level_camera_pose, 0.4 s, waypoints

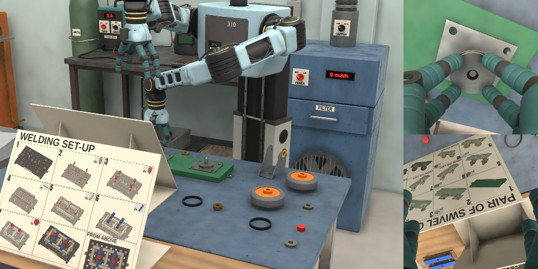R -179 311 1456, 0 100 0, 71 0 -70, 112, tips 19 -66 131, 19 66 131, -19 66 131, -19 -66 131. L -150 625 1702, 0 100 0, -100 0 8, 18, tips 20 18 131, 19 -16 132, -19 -18 131, -19 21 131. Base. Camera 1495, 0 33 95, 100 -1 0
R455578614500600500571500430112t500500500i500500500m500500500r500500500 L462656676500600500400500508018t500500500i500500500m500500500r500500500 B500500500

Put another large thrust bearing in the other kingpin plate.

L463662676500600500400500508003t499487495i500523489m500519492r500479492
